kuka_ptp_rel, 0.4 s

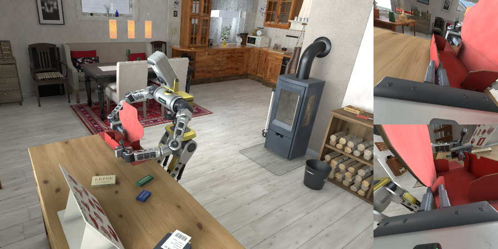R joints 44 61 -73 96 -21 60 -110, 368 -130 886, -11 98 -14, 99 11 0, 15. L joints 42 36 -49 68 -43 69 -95, 497 92 885, -1 -99 -15, -100 1 -1, 6. Torso joints 386. Base. Camera 1054 1671 1795, -53 -75 -40, -83 55 6

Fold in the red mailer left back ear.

R: PTP_REL {A1 -0.89, A2 0.73, A3 0.11, A4 1.67, A5 0.15, A6 -1.08, A7 -0.58}
R: GRIP(7.5)
L: GRIP(0.0)
